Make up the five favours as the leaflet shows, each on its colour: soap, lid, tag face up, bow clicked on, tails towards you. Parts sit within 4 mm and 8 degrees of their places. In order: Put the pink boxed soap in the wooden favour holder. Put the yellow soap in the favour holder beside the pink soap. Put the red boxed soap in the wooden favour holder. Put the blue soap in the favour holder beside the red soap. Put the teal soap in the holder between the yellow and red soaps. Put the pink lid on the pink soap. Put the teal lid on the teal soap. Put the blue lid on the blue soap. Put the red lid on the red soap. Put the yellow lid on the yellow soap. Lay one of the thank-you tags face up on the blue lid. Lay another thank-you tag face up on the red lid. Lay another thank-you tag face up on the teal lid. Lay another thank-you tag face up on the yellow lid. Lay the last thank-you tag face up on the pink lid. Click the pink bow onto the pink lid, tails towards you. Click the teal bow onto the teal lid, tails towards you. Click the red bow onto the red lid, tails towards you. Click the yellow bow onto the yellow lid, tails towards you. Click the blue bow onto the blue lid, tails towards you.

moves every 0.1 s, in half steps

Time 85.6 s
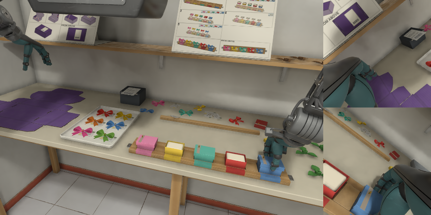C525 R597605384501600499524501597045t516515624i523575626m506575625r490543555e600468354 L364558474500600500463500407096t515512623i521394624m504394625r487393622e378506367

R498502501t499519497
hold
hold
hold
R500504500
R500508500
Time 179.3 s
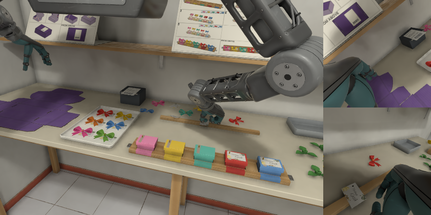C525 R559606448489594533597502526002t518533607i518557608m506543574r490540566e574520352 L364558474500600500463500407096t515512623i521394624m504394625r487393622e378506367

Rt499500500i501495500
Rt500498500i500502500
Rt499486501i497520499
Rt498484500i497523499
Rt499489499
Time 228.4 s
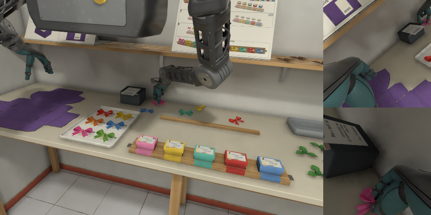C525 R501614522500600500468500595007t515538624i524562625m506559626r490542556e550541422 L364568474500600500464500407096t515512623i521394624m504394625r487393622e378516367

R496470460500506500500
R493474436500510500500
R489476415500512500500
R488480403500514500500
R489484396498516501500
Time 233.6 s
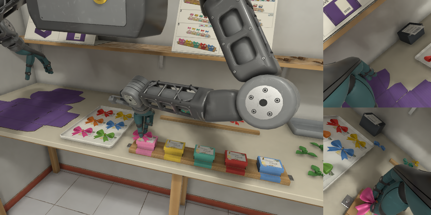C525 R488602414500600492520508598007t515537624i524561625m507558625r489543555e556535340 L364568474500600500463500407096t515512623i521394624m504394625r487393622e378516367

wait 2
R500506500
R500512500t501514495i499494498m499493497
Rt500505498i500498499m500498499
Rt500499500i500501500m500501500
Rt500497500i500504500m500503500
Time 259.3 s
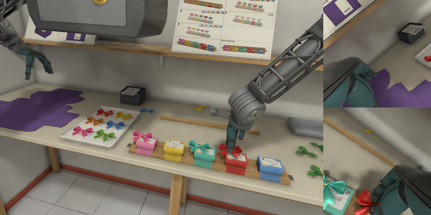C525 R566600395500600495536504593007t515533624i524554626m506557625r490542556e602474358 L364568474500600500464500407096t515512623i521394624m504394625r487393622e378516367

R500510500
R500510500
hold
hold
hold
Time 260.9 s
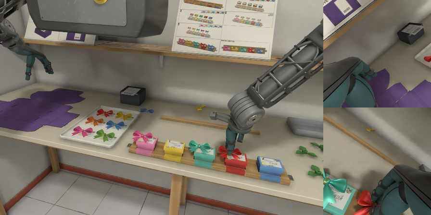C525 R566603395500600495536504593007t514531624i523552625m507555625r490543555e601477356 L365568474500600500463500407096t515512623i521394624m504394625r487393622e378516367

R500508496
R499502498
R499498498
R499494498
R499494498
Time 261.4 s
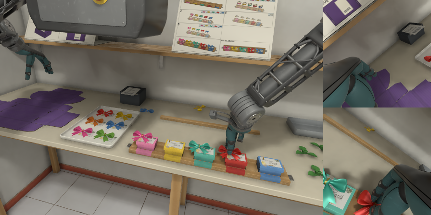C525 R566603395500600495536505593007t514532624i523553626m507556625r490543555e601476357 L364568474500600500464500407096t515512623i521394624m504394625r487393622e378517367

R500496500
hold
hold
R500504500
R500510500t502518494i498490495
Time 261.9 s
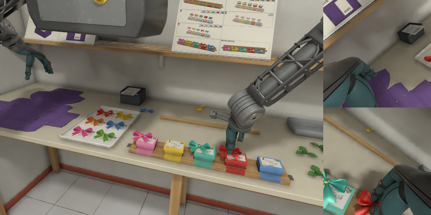C525 R566603395500600495536505593007t515532624i523553626m507556625r490543555e601476357 L364568474500600500463500407096t515512623i521394624m504394625r487393622e378516367

R500512500
R500512500
R500514500
R500516500
R499516498
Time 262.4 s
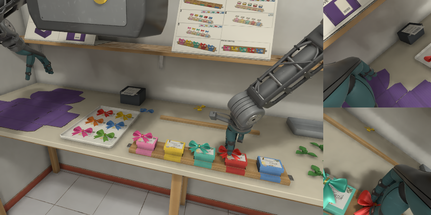C525 R566604395500600495536505593007t514531624i524552625m506555624r490543555e601477356 L365568474500600500463500407096t515512623i521394624m504394625r487393622e378516367

R499518498
hold
hold
R498512497
R498506497
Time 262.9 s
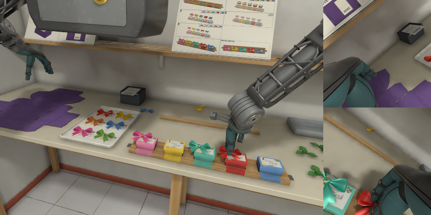C525 R566604395500600495536505593007t514531624i524552625m506555624r490543555e601477356 L365568474500600500464500407096t515512623i521394624m504394625r487393622e378516367

R499500498
R499496498
R499492498
R499492498
hold
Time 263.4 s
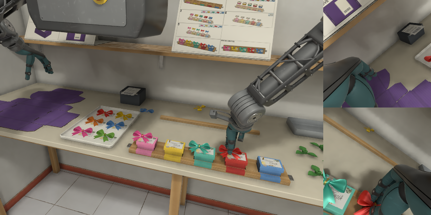C525 R566602394500600495536505593007t514531624i524552625m507556625r490543555e602475357 L364568474500600500463500407096t515512623i521394624m504394625r487393622e378516367

hold
hold
R500506500
R500510500t502515496i498493498m499494497
R500508500t501505499i499498499m500498499
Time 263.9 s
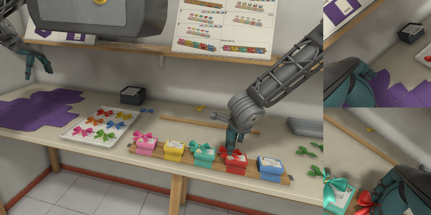C525 R566603394500600495536505593008t514532624i524552625m506556625r490543555e601476357 L364568474500600500463500407096t515512623i521394624m504394625r487393622e378516367

Rt500499500i500501500m500501500
R500502500t500496500i500503500m500503500
Rt500494500i500505500m500505500
Rt500487500i501518500m500514500r500498504
Rt501487500i500520499m500512500r500499505
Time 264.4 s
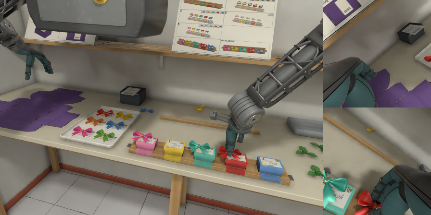C525 R566603395500600495536505593026t514524624i524563625m507566625r490542557e601477356 L364568474500600500464500407096t515512623i521394624m504394625r487393622e378516367

Rt501488500i500519499m500508500r500499505
Rt501496500i499505500r500499506
Rt500504500i500498501r500499505
Rt500507500i500495501r500499504
Rr500499502
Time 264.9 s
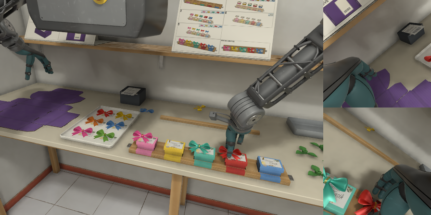C525 R566604394500600495536505593035t515521624i524571625m507570625r490541565e601477356 L364568474500600500464500407096t515512623i521394624m504394625r487393622e378516367

hold
Rr500500501
hold
Rt500502500
R500498500
R500488500
R500476500
R500468500
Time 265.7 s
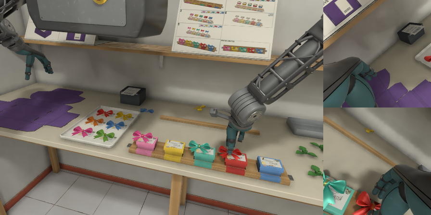C525 R566600394500600495536504593031t515524624i524570625m507570625r490540566e602474358 L364568474500600500464500407096t515512623i521394624m504394625r487393622e378516367

R500468500t500499500
R500480500
hold
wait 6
Rt500499501i500502501m500499500
Rt500492502i499510502m499492496
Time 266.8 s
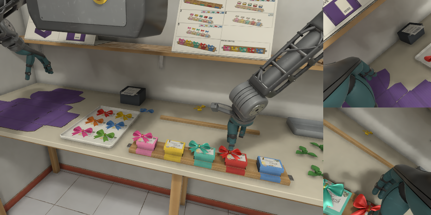C525 R566597394500600495536505593033t515522625i524572626m507570625r490540566e602470360 L364568474500600500463500407096t515512623i521394624m504394625r487393622e378516367

Rt500480502i496523502m498476477
Rt500471499i494529498m499476462
Rt501472497i493525496m499484460
Rm500495475
Ri498508497
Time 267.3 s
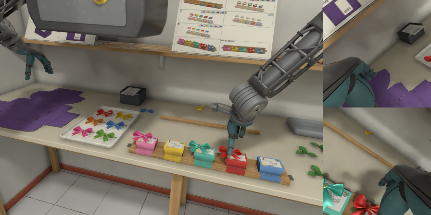C525 R566597394500600495536505593068t515490624i517602625m505544581r490540566e602470360 L364568474500600500464500407096t515512623i521394624m504394625r487393622e378516367

Rt500498499i499503498m501499494
Rm501500495
R499500510501504502500t500511501i499489500
R498500527502510503500t499517501i499489500m500500498
R499498548503518505500t500516501
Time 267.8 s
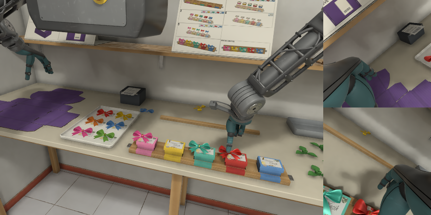C525 R566597398498600496540504591052t515500624i515591625m506544574r490540566e602471360 L364568474500600500463500407096t515512623i521394624m504394625r487393622e378516367

R498496565503526505500t500514500i500490499
R498496579506532506500t500514500i500487500
R495498589507536507500t500514500i500487500
R497498592507536507500t500512500i500487500
R497498592507536507500t500499500i500499500
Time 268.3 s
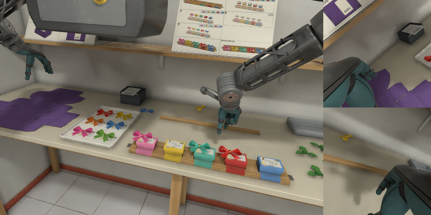C525 R565596418492600502563503577027t515518624i515576625m506544574r490540566e601482356 L364568474500600500464500407096t515512623i521394624m504394625r487393622e378516367

R497500592509536506500t500503500i500495500m500500499r500500499
R494502591509536506500t500501500i500496500m500500501r500499500
R494504591510536505500i500496500r500499500
R497506592510538505500t500504500i500497500m500500501r500500501
R497508592510538505500t500505499i500496499m500500499r500501500
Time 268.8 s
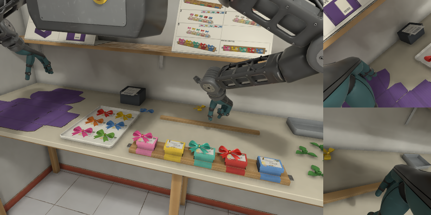C525 R564597446489598514587503549021t515521624i515571625m506543575r490540566e593508355 L364568474500600500464500407096t515512623i521394624m504394625r487393622e378516367

R494508591511536502500t501511498i501489498m500500497r500501498
R494510591511536502500t500502500i500498500m500500499r500500499
R494512591511536502500t500506499i500494499m500500499r500500498
R495514593510538501500t499496501i499506501m500500502r500500501
R495516593512538500500
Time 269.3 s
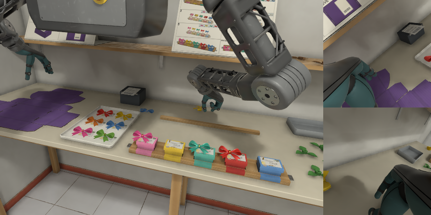C525 R563600471494596526599502517013t515527623i515567625m506543573r490540565e577535369 L364568474500600500464500407096t515512623i521394624m504394625r487393622e378516367

R492518592512536500500
R494518591511536498500e436548590
R494518591511536498500e436536597
R494520591512536497500e434526598
R493520583511534498500
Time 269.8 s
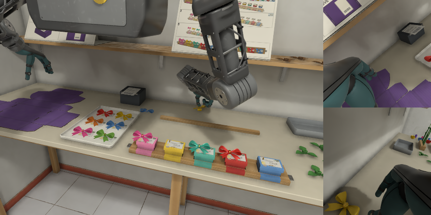C525 R562605493504593535599501486018t515524624i515570625m506543574r490540566e559547393 L364568474500600500464500407096t515512623i521394624m504394625r487393622e378516367

R493516571508528497500
R497512554505522497500
R499508539505516497500
R499506522503510498500
hold
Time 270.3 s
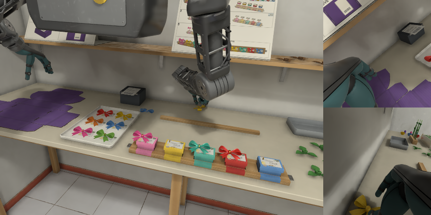C525 R561608507513591538595500468018t515524624i515570625m506543574r490540566e548547409 L364568474500600500464500407096t515512623i521394624m504394625r487393622e378516367

hold
R500500500
hold
R502502506
R504508514
R503518517501500502500
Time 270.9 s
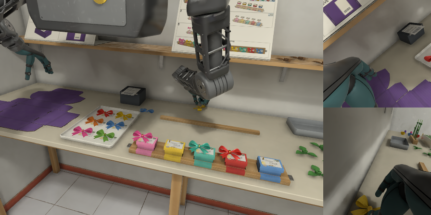C525 R562609508513591538595500468018t515524624i515570625m506543574r490540566e547547411 L364568474500600500463500407096t515512623i521394624m504394625r487393622e378516367

R502526511
R500528504
R500522500
R500514500
hold
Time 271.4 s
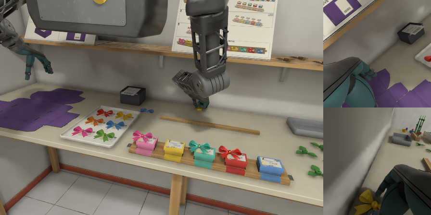C525 R562615510513591539595500468018t515524624i515570625m506543574r490540566e545547413 L364568474500600500463500407096t515512623i521394624m504394625r487393622e378516367

hold
Rt500504500i500496500
hold
Rt500504500i500496500
Rt500504500i500496500
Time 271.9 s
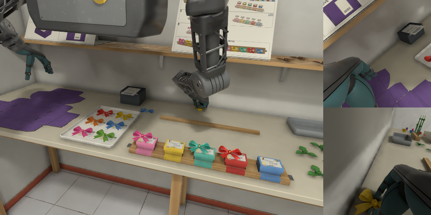C525 R562615510513591539595501468013t515527624i515567625m506543574r490540566e545547413 L364568474500600500464500407096t515512623i521394624m504394625r487393622e378516367

Ri500496500
Rt500504500i500496500
Rt499503500i500496500
Rt500504500i499500500
Rt500505500
R500502500i500501500
Rt499506500
Rt499506500
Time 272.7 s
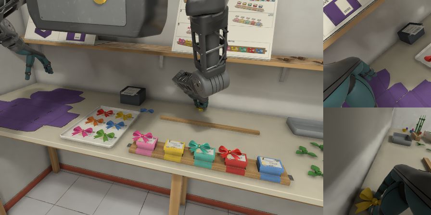C525 R562615510513591539595501468007t516532625i515566626m506543574r490540566e545547413 L364568474500600500463500407096t515512623i521394624m504394625r487393622e378516367

Rt499507499
Rt500508499
Rt499509499
Rt499508499
Ri500497499
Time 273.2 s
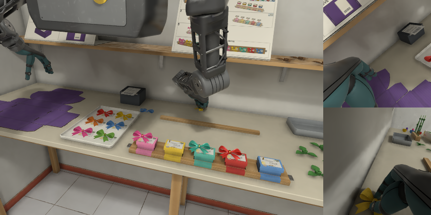C525 R562615510513591539595501468000t517539625i515566626m506543574r490540566e545547413 L364568474500600500463500407096t515512623i521394624m504394625r487393622e378516367

Rt499506497i501491498m500500499r500500499
Rt499512495i502485496m500500497r500500497
Rt500516493i503482494
Rt500510496i502489497m500500497r500500497
Rt499505498i501494498m500500497r500500497
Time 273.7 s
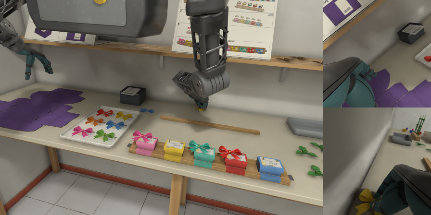C525 R562615510513591539595500468000t517542624i516563625m506544571r490541562e545547413 L364568474500600500463500407096t515512623i521394624m504394625r487393622e378516367

Rm500500497
Rm500500497r500500497
Rm500500497r500501497
hold
Rm500500497r500501498
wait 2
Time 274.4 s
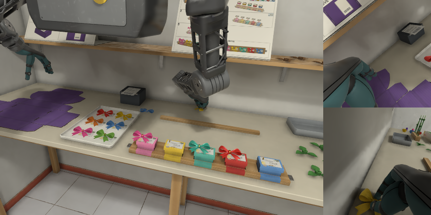C525 R562615510513591539595500468000t517541624i515563625m507544565r490542558e545547413 L364568474500600500463500407096t515512623i521394624m504394625r487393622e378516367

R500502500t500506498m500501498r500501499
R499500498500498500500
R497486492500494500500i501492498
R495474484500490500500i501493498
R490474469500478500500e538506448
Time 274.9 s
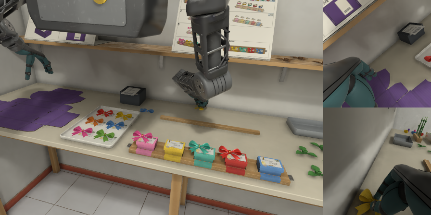C525 R561613509512591539596500471000t516541624i515563625m507545563r490543557e547547410 L364568474500600500464500407096t515512623i521394624m504394625r487393622e378516367

R483484454500468500500e549504428
R482490445499462498500
R480490446500462500500t501508497i501491498
R478490447500462500500t501506498i501493498r500500499
R480490446500462500500
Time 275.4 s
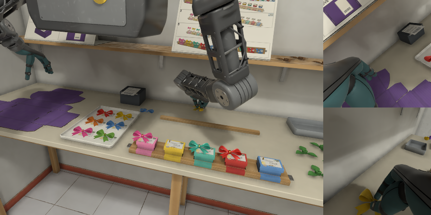C525 R556609495498591541600500504000t517541624i515563625m507545563r490543556e560547390 L364568474500600500463500407096t515512623i521394624m504394625r487393622e378516367

R482490445498462501500t500508497i501491497
R481492448498462501500t500507498i501493498m500500499e555468441
R481492448500462500500t500508497i501491498e554462447
R481494448500462500500t501510496i502490497e551460449
R481496448500462500500t501506498i501494499e545458452
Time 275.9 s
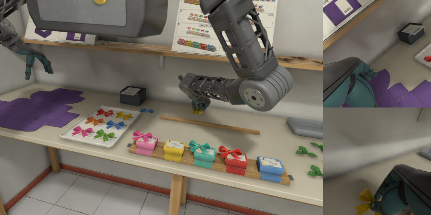C525 R550606482486591538594500535000t517541624i515562625m507545563r490543556e573538374 L364568474500600500463500407096t515512623i521394624m504394625r487393622e378516367

R481500448500462500500i501494498m500500501e543456459
R481500448499464503500r500500501
R481502448499462503500
R480504449500462500500
R480504449500462500500
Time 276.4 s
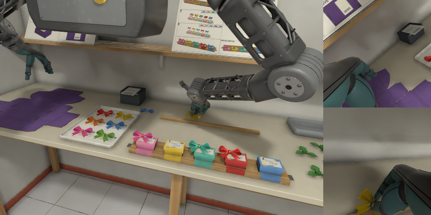C525 R545606468473591531576500565000t517541624i515563625m507545563r490543556e583526364 L364568474500600500463500407096t515512623i521394624m504394625r487393622e378516367

R480504449500462500500
R481506448500462500500
R480508449500462500500
R480512449498464501500
R481516451498464501500
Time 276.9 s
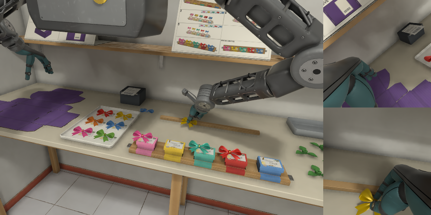C525 R538608452464592519546500589000t517541624i515563625m507545563r490543557e590516359 L364568474500600500463500407096t515512623i521394624m504394625r487393622e378516367

R483516454500466500500
R485514462500472500500
R488512474498480501500
R495514489
R498518497e499508506
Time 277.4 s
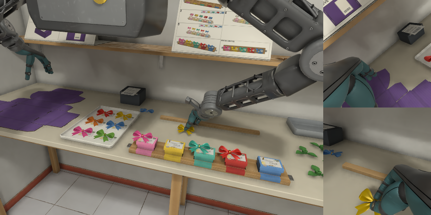C525 R535612444461591510526501597000t517541624i515563625m507545563r490543557e591513358 L364568474500600500463500407096t515512623i521394624m504394625r487393622e378516367

R500520500
R501516502
R500510500
Rt500507498i501493498
Rt499508497i501491498
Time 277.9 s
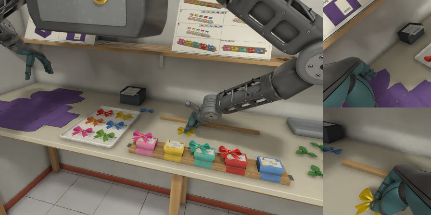C525 R535615444461591510526501597000t518541624i515563625m507545563r490543557e590515359 L364568474500600500463500407096t515512623i521394624m504394625r487393622e378516367

R499504498500500500500t499510496i501489497r500500499
Rt500511496i502488497
R500504500t500513495i502486495m500500499
R500504500500500500500t500510497i502489497
Rt500503499i501496499m500501500
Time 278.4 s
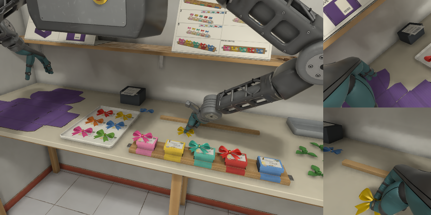C525 R535615444461591510526500597000t518541624i515562625m507545563r490543556e590515359 L364568474500600500464500407096t515512623i521394624m504394625r487393622e378517367

Rt500499500i500502500m500500501
Rt500497500i500504500
Rt499495500i499505500
Rt497484500i499510500m500498503r500499505
Rt496482500i499511500m500499507r500497506
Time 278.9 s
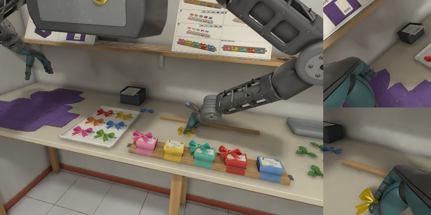C525 R535615444461591510525500597004t518536624i515565624m507544564r490542556e590515358 L364568474500600500463500407096t515512623i521394624m504394625r487393622e378517367

Rt496482500i500512501m500498507r500497507
Rt496487500i500510501m500500506r500499506
Rt497494500i499501501m499501505r500500505
R499500498t499502501i500498501
R499490498t500504501i500496500
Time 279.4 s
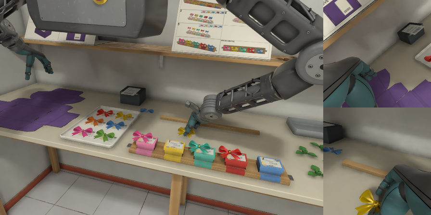C525 R535615444461591510525500597024t515520624i515575626m506544574r490540566e590515359 L364568474500600500463500407096t515512623i521394624m504394625r487393622e378517367

R499478498i500494500m500500501
R500460500t500503500i500495499
R501450502t501509498i501489498m500500498r500500498
R500446500t500502499i500497499m501500500r500500499
R500446500t501508498i501492498m500500498r500501498
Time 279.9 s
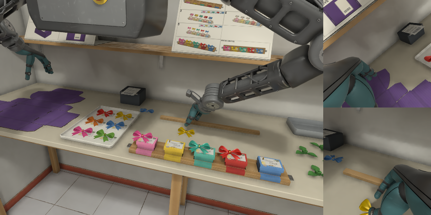C525 R534603444461591510526500597011t516528623i516565624m506543573r490540565e594507358 L364568474500600500463500407096t515512623i521394624m504394625r487393622e378517367

R500452500t499496501i499504501m500500501r500500501
R500464500
R500480500
Rm500500501
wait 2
Rt500499501i500502501m500500501
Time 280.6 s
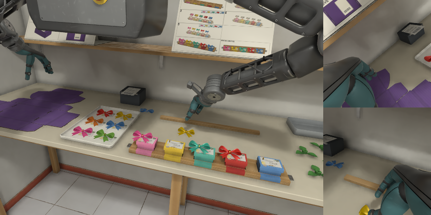C525 R535597444461591510526500597016t515525624i515569625m506543574r490540566e597502358 L364568474500600500463500407096t515512623i521394624m504394625r487393622e378517367

Rt500491502i500511502m499501511
Rt500479502i502520502m498509532
Rt500469499i505529499m498537547
Rt501474498i507524498m500560539
Rt500481496i506517497m502554519
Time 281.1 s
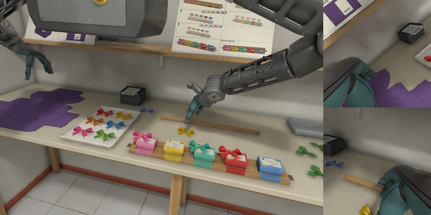C525 R535597444461591510526500597074t515497625i520598626m504574622r490540566e597502358 L364568474500600500463500407096t515512623i521394624m504394625r487393622e378517367

Rt500491498i504508498
Rm501511499
hold
Rt500503501i500496501m500496500
R500508500498506489500t500514501i500488500m500488500
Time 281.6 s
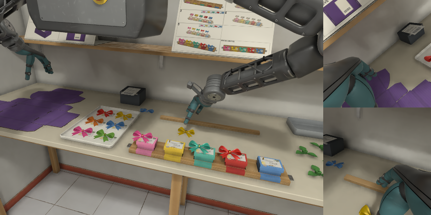C525 R535597444461592510526500597096t515489623i523601626m506604625r490540566e597502358 L364568474500600500464500407096t515512623i521394624m504394625r487393622e378517367

R502520499494512480500t500516501i500489500m500488500
R500526500492514472500m500488500
R502528499491514470500t500510500i501491499m500488500
R502528499489516471500t500514500i500488500m500488500e476552515
R502530499489516471500t500515500i500487500m500488500
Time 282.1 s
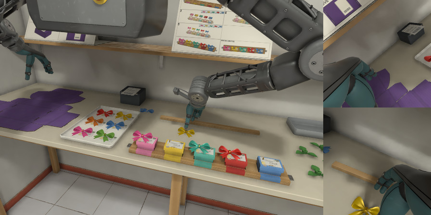C525 R536604443486599505539500592057t515512625i524583625m506584625r490540566e592513360 L364568474500600500464500407096t515512623i521394624m504394625r487393622e378516367

R502526499488514474500t500512500i500488500m500488500
R499522498489512479500t500499500i500499500m500499500
R502514499493508485500t501504499i500497500m500497499r500500499
Rt500502500i500496500m500495500r500501500
Ri500495500m500495500r500501500
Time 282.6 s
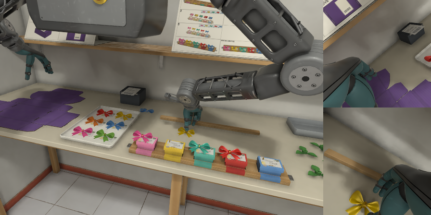C525 R537608443500600500546500589042t515519624i524576625m506576625r490540565e586522362 L364568474500600500464500407096t515512623i521394624m504394625r487393622e378516367

Rt500502500i500496500m500496500r500500501
R498500501500498500500t500505499i500498499r500499500
R493504507500490500500t500502500i500499500
R488510510500482500500t500508499i500496500m500496500r500500498
R489518509500484500500t500500501i500501500m500499500r500501500
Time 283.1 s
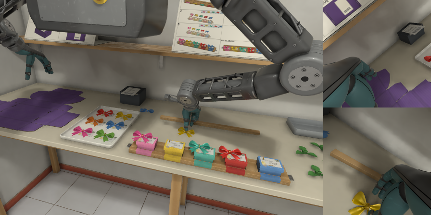C525 R536609444500600500539500592033t515524624i524571625m506572625r490540566e586523363 L364568474500600500464500407096t515512623i521394624m504394625r487393622e378516367

R493528504500492500500t500498500i500501500r500500501
R497526502i500502500r500500501
R497520499500498500500t500497500
R500512500
hold
